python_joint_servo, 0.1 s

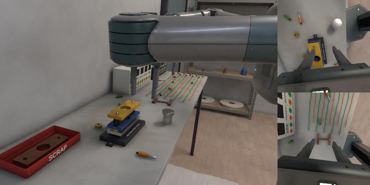R joints 116 67 -117 123 -83 83 -28, 482 -374 967, 0 0 -100, -99 16 0, 72. L joints 86 18 -83 108 88 -97 -10, 526 6 947, 0 0 -100, -99 16 0, 72. Torso joints 677. Base. Camera 381 786 1194, 20 -94 -29, -97 -22 6
right.servo_j([2.033, 1.163, -2.037, 2.145, -1.443, 1.444, -0.482])
right.gripper.move(0.072)
left.servo_j([1.505, 0.315, -1.446, 1.886, 1.538, -1.688, -0.167])
left.gripper.move(0.072)
torso.move(0.677)
base.move(0.000, 0.000, 0.000)

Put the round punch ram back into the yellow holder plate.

right.servo_j([2.030, 1.163, -2.038, 2.146, -1.446, 1.441, -0.480])
left.servo_j([1.507, 0.207, -1.461, 1.961, 1.546, -1.683, 0.018])
left.gripper.move(0.075)
torso.move(0.678)
